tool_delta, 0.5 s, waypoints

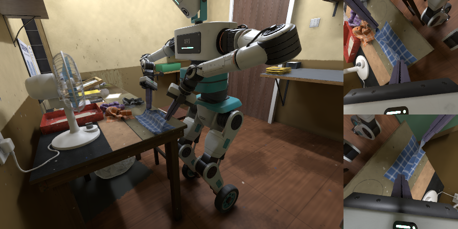R -155 317 916, -2 83 -56, -39 -52 -76, 2. L -39 317 742, -51 83 23, 86 52 3, 2. Base. Camera 1134, -2 38 93, 100 6 0

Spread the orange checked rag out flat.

R500475525502488475501 L501526526498487525501 B500500500
